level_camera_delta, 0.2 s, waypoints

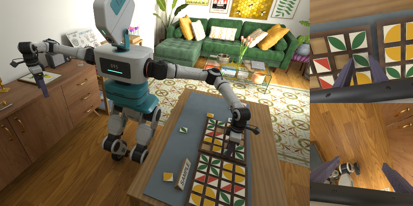R -660 577 949, 0 100 0, -66 0 75, 128. L 418 779 673, 0 100 0, -37 0 -93, 44. Base. Camera 818, 1 57 82, 100 -2 0

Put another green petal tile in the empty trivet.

R500500500 L500500500500500500515 B500500500
